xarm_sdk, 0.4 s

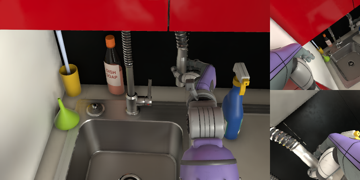R 678 -345 323, 74 63 -23, 65 -76 2, 16, tips 15 28 124, 21 57 126, 4 60 125, -13 61 122. L 291 20 590, 0 0 -100, -100 0 0, 96, tips 15 12 123, 21 -106 124, 4 -106 125, -13 -107 122. Camera 10 -316 884, 71 10 -69, 9 -99 -5
right.set_servo_cartesian([677.7, -345.1, 323.1, 174.4, -76.4, 46.3])
right.set_gripper_position(140)
right.move_thumb(15.1, 27.6, 124.3)
right.move_index(21.1, 56.5, 125.9)
right.move_middle(4.1, 60.4, 125.0)
right.move_ring(-12.6, 61.0, 121.6)
left.set_servo_cartesian([290.5, 19.6, 589.5, 179.9, 0.0, -90.0])
left.set_gripper_position(850)
left.move_thumb(15.0, 12.0, 123.1)
left.move_index(21.1, -105.6, 124.2)
left.move_middle(4.0, -106.2, 125.3)
left.move_ring(-12.6, -106.9, 121.5)

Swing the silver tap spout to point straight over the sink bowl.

right.set_servo_cartesian([628.7, -283.6, 322.5, 174.2, -76.3, 37.8])
right.set_gripper_position(0)
right.move_thumb(16.4, 48.3, 118.3)
right.move_index(20.1, 48.0, 121.7)
right.move_middle(4.1, 53.8, 122.9)
right.move_ring(-11.8, 57.8, 120.8)
left.set_servo_cartesian([290.2, 19.8, 589.6, 179.9, -0.1, -90.0])
